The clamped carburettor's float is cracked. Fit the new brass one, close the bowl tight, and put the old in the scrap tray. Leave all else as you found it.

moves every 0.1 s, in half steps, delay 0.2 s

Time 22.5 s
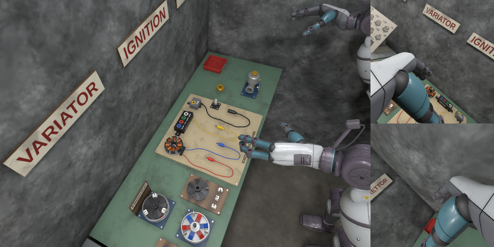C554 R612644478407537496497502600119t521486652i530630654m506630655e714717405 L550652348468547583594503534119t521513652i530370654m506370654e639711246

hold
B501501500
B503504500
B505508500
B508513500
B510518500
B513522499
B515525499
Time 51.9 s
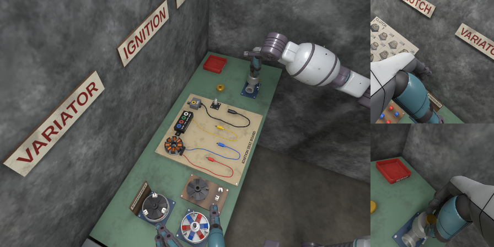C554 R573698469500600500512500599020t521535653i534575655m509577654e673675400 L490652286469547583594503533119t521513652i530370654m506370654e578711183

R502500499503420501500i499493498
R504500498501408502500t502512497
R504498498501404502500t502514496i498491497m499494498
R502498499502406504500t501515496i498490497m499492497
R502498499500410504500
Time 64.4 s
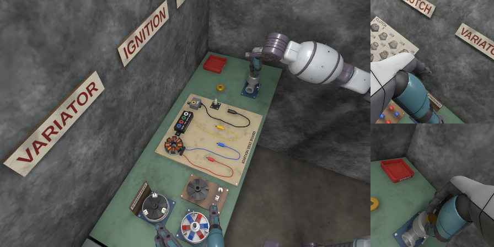C554 R573698469501600500502500600019t522537652i534577654m509577654e677671402 L490652286469547583594503533119t521513652i530370654m506370654e578711183

R503498501502406504500t501513497i499493498m500493498
R502496499502406504500t501515496i499492498
R500496500500412504500
R501498502499418503500t501514496m499492497
R501498502499424503500i498492498
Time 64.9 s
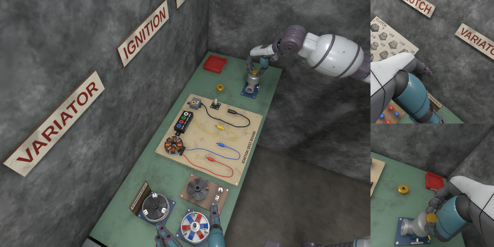C554 R573698468501600501429500571019t522538653i534577654m509577654e692664400 L490652286469546583594503533119t521513652i530370654m506370654e578711183

R501498502501430502500
R500496500499450503500e493476517
R498494501498476501500
R500492500
R500488500
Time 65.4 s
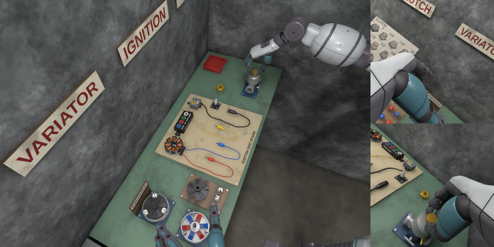C554 R573698468500600500402500520018t522538653i534577655m508577654e694656404 L490652286469547583594503533119t521513652i530370654m506370654e578711183

R500484500
R500484500
R500486500
R500490500
R500494500
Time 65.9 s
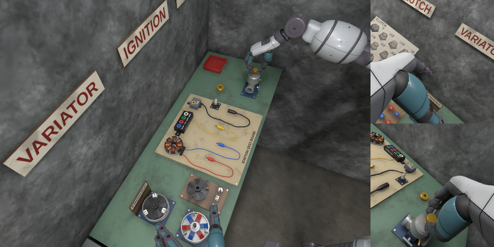C554 R574695469500600500402500520018t522538653i534577655m508577654e693654405 L490652286469547583594503533119t521513652i530370654m506370654e578711183

hold
hold
R499498498
R492484493500506500500
R481474485500514500500
R457478471500528500500
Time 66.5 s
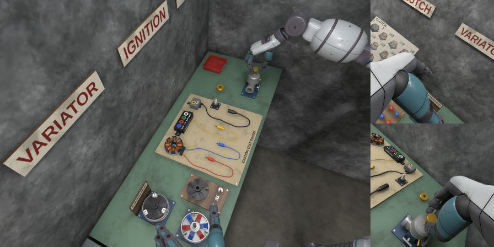C554 R573694469500600500402500520018t522538653i534577655m508577654e693654406 L490652286469547583594503533119t521513652i530370654m506370654e578711183

R433492456500544500500
R418498444500554500500
R412502443499556498500
R429514452500546500500
R451528468501532502500
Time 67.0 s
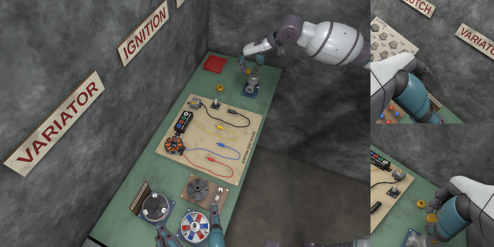C554 R561690460500600500412500548018t522538653i534577655m508577654e689652408 L490652286469547583594503534119t521513652i530370654m506370654e578711183

R477560483498518501500
R493586495
R500608500
R501612502
R500594500
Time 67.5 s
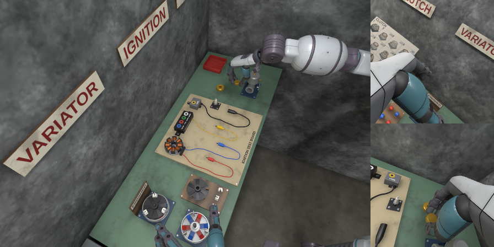C554 R549701453501600500428501569018t522538653i534577655m508577654e681653411 L490652286469547583594503534119t521513652i530370654m506370654e578711183

R500570500
R500548500e500516491
R502534499t500511497i499493498m500494498e500508496
R502518499t500504499i500497499m500498499
R500506500t500499500i500501500m500501500
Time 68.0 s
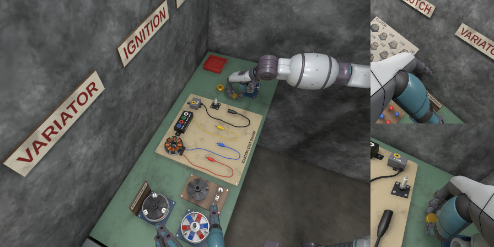C554 R549723453500600499427501569018t522538653i534577655m508577654e680661407 L490652286469547583594503533119t521513652i530370654m506370654e578711183

hold
Ri500501500m500501500
Rt500499500i500501500m500501500
Rt500498500i500503500m500503500
Rt500493500i499509500m500508500
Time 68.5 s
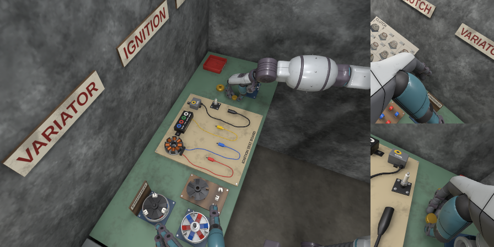C554 R549726453500600500427500569022t521536653i534578655m508578655e680662407 L490652286469547583594503533119t521513652i530370654m506370654e578711183

Rt500491500i500510500m500510500
Rt500494500i500507500m500507500
hold
R500496500
R500476500t500497501i500503500m500503500
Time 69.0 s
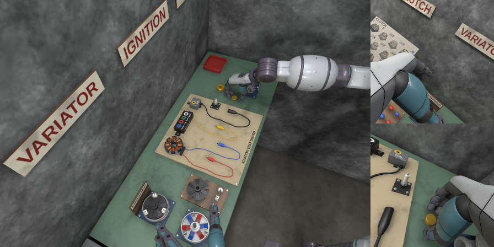C554 R550726453500600500427500569040t521528653i534588655m509588655e680662407 L490652286469547583594503533119t521513652i530370654m506370654e578711183

R500448500t500493501i500507500m501507500
R500416500t500490500i500510500m501510500
R500392500t500489500i500511500m500511500
R500384500t500489500i500510500m500510500
R502390499500500500500
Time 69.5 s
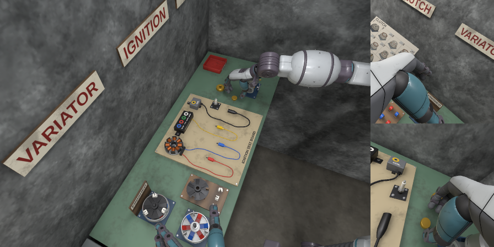C554 R550716453500600500427500569053t521521654i534595655m509595655e681658408 L490652286469547583594503533119t521513652i530370654m506370654e578711183

R508416502498506501500e504474512
R518446508495518503500
R533474514491538509500
R548490522489556513500
R559500525489568517500
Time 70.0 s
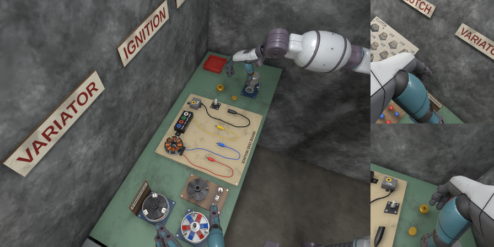C554 R551691453498600499431500573074t521511654i534605655m509605655e683652411 L490652286469546583594503533119t521513652i530370654m506370654e578711183

R563500525491574521500
R565504524494578522500e514568447
R565504524496578522500
R564504522501576522500
R562506521502572521500
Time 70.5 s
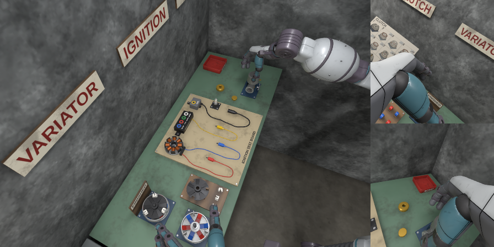C554 R565690459478598497485500599074t521511654i534605655m509605655e687669399 L490652286469547583594503533119t521513652i530370654m506370654e578711183

R550506516504560516500e490544465
R536508512506546511500
R513524511505528504500
R492542511
R479558511e488510495
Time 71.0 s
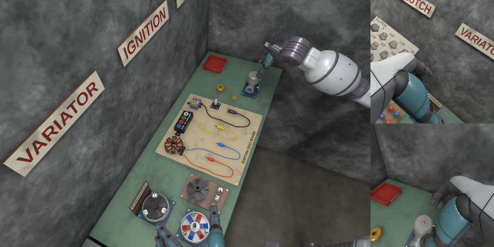C554 R579690465464592516542500591074t521511654i534605655m509605655e686683388 L490652286469547583594503533119t521513652i530370654m506370654e578711183

R476562511500500500500t501502500i500499500m500498500e488510495
R481552510t501505500i500496500m500495500e489508497
R486536508m500495500
R493518504t500504500i500496500m500495500
Rt500504500i500495500m500495500
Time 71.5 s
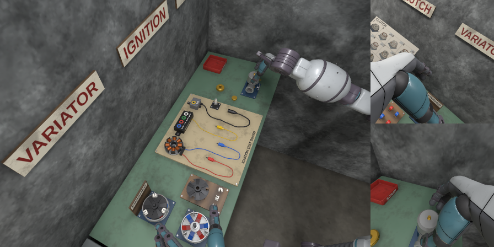C554 R575703468464592518546500589071t521512654i534604655m509603655e682686386 L490652286469547583594503533119t521513652i530370654m506370654e578711183

R500502500i500495500m500495500
Rt500503500i500495500m500495500
Rt500504500i500494500m500495500
Ri500494500m500495500
Rt500499500i500494500m500499500
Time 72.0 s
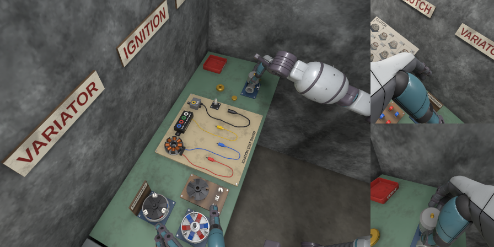C554 R574705468464591519546500589057t522518654i534596655m509595655e682687385 L490652286469547583594503533119t521513652i530370654m506370654e578711183

Rt500502499i500499499m500499499
R499498498t500508499i500497499m500496499
R499490498t500514498i499495499m500494498
R500478500t501515498i499493499m500493498
R500462500t501515498i499492499m500492498
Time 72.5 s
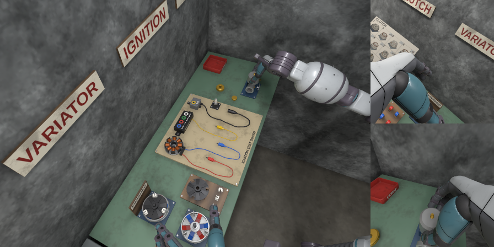C554 R574705468464591519546500589053t522519653i534592654m509593654e682687385 L490652286469547583594503533119t521513652i530370654m506370654e578711183

R500452500
R497444504e493480524
R494446510
R483458527500508500500
R470480546499516498500
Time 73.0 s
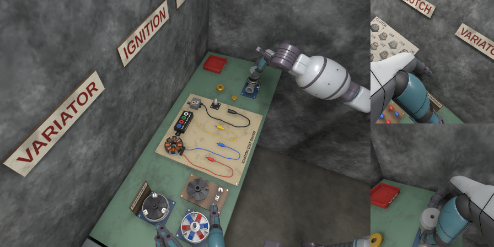C554 R574696469464591519546500589051t521520653i534592655m509592654e680684389 L490652286469547583594503533119t521513652i530370654m506370654e578711183

R454496570499524498500
R444510585500528500500e406476549
R444534585500528500500e407480539
R449558578500524500500e414490521
R459580563500520500500e426504506
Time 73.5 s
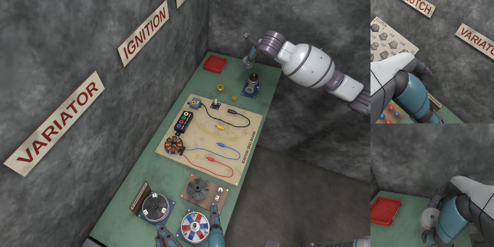C554 R565691483468592524559500581051t521520653i534592655m509592654e664679399 L490652286469547583594503534119t521513652i530370654m506370654e578711183

R468592549503516501500e438512495
R475592534503512501500e453518489
R481574524503508501500e462514489
R491562514e477514487
R497550504501502502500e491514487
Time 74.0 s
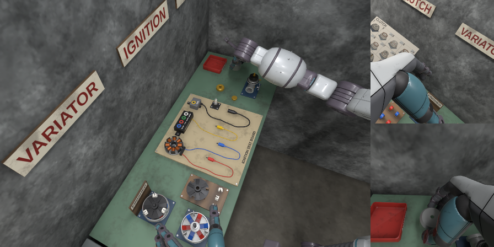C554 R555710499472592528572500569051t521520653i534592655m509592654e645679401 L490652286469547583594503534119t521513652i530370654m506370654e578711183

R501542497e499512489
R501530497t501512499i499494499m499494499
R500516500t501504500i500498500m500498500
Rt500499500i500501500m500501500
hold
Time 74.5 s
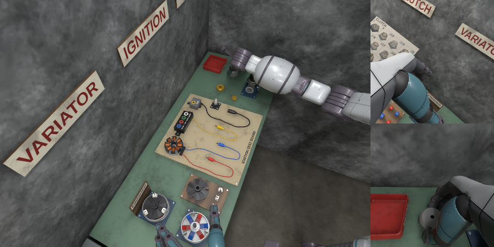C554 R554723501473592529574500568051t521520653i534592655m509592654e642682399 L490652286469547583594503533119t521513652i530370654m506370654e578711183

Ri500501500m500501500
Rt500499500i500501500m500501500
Rt500498500i500503500m500503500
Rt500494500i500508500m500508500
Rt500492500i500510500m500510500
Ri500509500m500508500
Rt500497500
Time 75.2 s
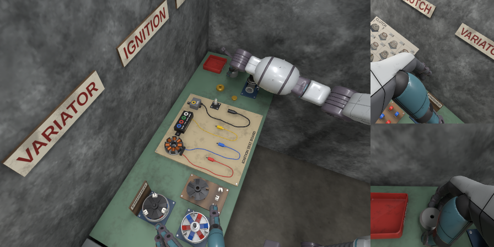C554 R554724501473592529574500568060t521516653i534597655m509597655e642682399 L490652286469547583594503533119t521513652i530370654m506370654e578711183

hold
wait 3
R500498500
R504484498
R506468494
R509452491
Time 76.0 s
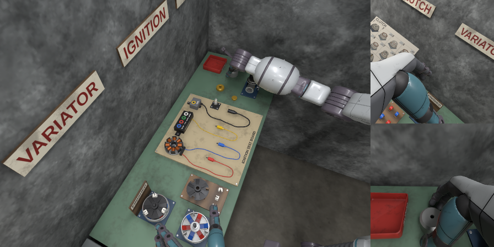C554 R554723501473592529574500568074t521510653i534605655m509605655e642682399 L490652286469547583594503533119t521513652i530370654m506370654e578711183

R510444490
R509448491
R506462494
R503482496e507492508
hold
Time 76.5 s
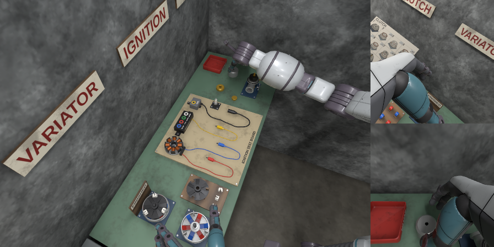C554 R556712499472591530574500568074t521510653i534605655m509605655e645681400 L490652286469546583594503533119t521513652i530370654m506370654e578711183

hold
hold
hold
Rt500498500i499503500m499496499
Rt500491501i495511501m498475488
Rt500483500i493518500m498458468
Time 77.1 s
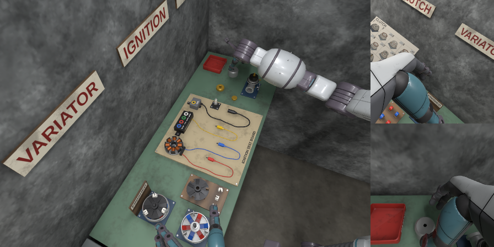C554 R556709498473592529574500568074t521510653i534605655m509605655e646680401 L490652286469547583594503533119t521513652i530370654m506370654e578711183

Rt500480499i490518499m500458450
Rt500485498i492512497m501476457
Ri495506498m501491475
Rm501497491
Rm500499494
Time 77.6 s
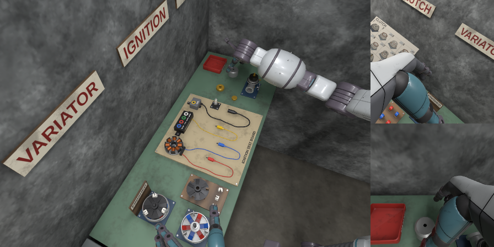C554 R556709498473592529574500568082t521489653i523627654m508556606e646680401 L490652286469547583594503533119t521513652i530370654m506370654e578711183

hold
Rm500501497
hold
hold
hold
R507476492500498500500t500505502i500493502
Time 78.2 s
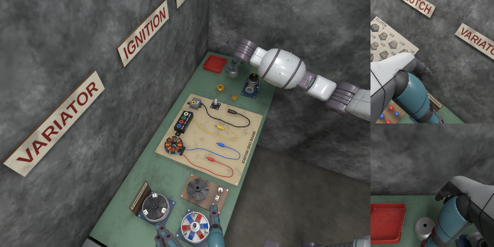C554 R556709498473592529574500568085t521486652i522629653m508554593e646680401 L490652286469547583594503533119t521513652i530370654m506370654e578711183

R515452481502494499500t500509502i500489502
R527426465503490501500t500511501i500487501
R537420451501486502500t500511500i500489500e565492499
R550430432502480504500t500508500i499490500e588500487
R560454418502474504500i499490500e605514466
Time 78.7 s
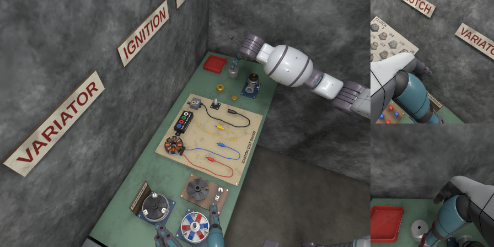C554 R560698493471591529570500571070t521495653i522616655m508555593e651679401 L490652286469547583594503533119t521513652i530370654m506370654e578711183

R566482408502470504500t500502498i500489500e612526446
R563492411502470504500t500505499i500490500e608526439
R553504426501476502500t500509500i500495500e589522443
R540510447501482502500t500510500i500497500e565516451
R517528473t500511500e536514465
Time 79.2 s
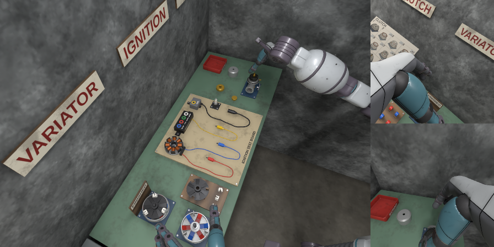C554 R575690471462589523551499586052t521505653i521600655m508555593e677682392 L490652286469547583594503533119t521513652i530370654m506370654e578711183

R500550491t500502500i500495500m500500499e513514477
R485560506t500499500i500499500m500499500e496514488
R477556512t500502500i500498500m500499500e488512495
R479544511t500505500i500496500m500500501e485510497
R486532508i501495500e489506497
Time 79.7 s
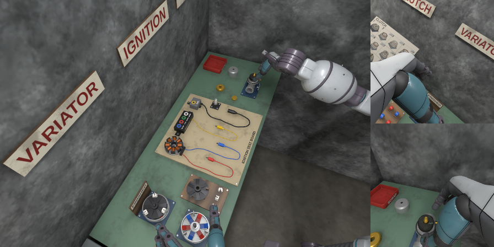C554 R576700466460589521546499589042t521513653i521597655m508554593e686686384 L490652286469547583594503533119t521513652i530370654m506370654e578711183

R495516503t500505500i501495500
Rt500505500i501495500
R500500500i500495500
Rt500504500i500495500
Rt500504500i499500500
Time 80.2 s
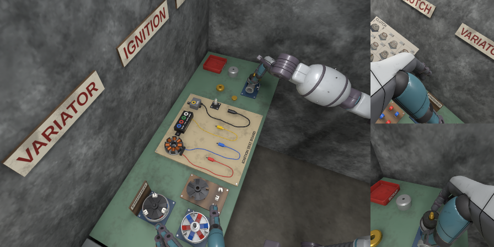C554 R574705468460589521546500589031t521521653i522591655m508554593e683688383 L490652286469547583594503533119t521513652i530370654m506370654e578711183

Rt500504500i500501500
Rt500504500
Rt500505500
hold
Rt500504500
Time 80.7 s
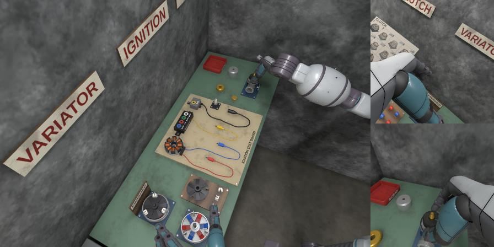C554 R574705468460589521546500589026t521526653i522591655m508554593e683688383 L490652286469547583594503533119t521513652i530370654m506370654e578711183

Rt500501500i500497500m500500499
Rt500503499i500493499m500500498
Rt500507498i501490498m500499496
R500500500498500501500t500509498i501490498m500499496
Rm500500496
Rm500500496
Rt501509499m500500496
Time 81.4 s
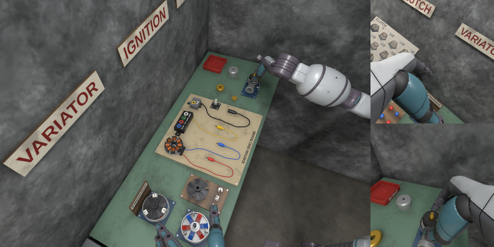C554 R574705468460589521546500589021t521529653i522589654m509554590e683688383 L490652286469547583594503533119t521513652i530370654m506370654e578711183

R499498498m500500496
R499488498
R500478500m500500496
R500464500
R500456500m500500497
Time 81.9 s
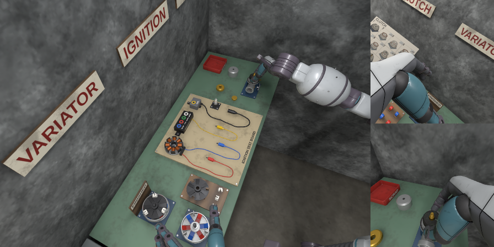C554 R574705468460589521546500589021t521530653i522589655m509554584e683688383 L490652286469547583594503533119t521513652i530370654m506370654e578711183

R500450500m500501498e497484520
R500446500e496482522
R497446504m500502498e491482525
R491452509500498500500e486482525
R476468527500490500500e486478528
